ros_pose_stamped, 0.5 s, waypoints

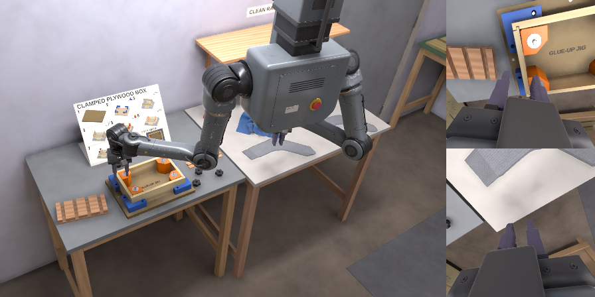R 230 -178 167, 0 0 -100, -23 -97 0, 22. L 288 550 149, 0 0 -100, -21 -98 0, 38. Base. Camera -1039 807 1420, 67 -37 -64, -42 -90 8
right_pose: {position: {x: 0.2296, y: -0.1780, z: 0.1667}, orientation: {x: -0.993, y: 0.114, z: -0.002, w: 0.002}}
right_gripper: {position: 0.0222}
left_pose: {position: {x: 0.2876, y: 0.5496, z: 0.1486}, orientation: {x: -0.994, y: 0.108, z: 0.000, w: 0.002}}
left_gripper: {position: 0.0375}
base: {forward: 0.0000, left: 0.0000, turn_left: 0.000}

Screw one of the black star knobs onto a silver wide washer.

right_pose: {position: {x: 0.2309, y: -0.1802, z: 0.1665}, orientation: {x: -0.993, y: 0.114, z: -0.002, w: 0.000}}
left_pose: {position: {x: 0.2880, y: 0.5469, z: 0.1479}, orientation: {x: -0.994, y: 0.108, z: -0.001, w: 0.000}}
base: {forward: -0.0025, left: 0.0048, turn_left: -0.014}
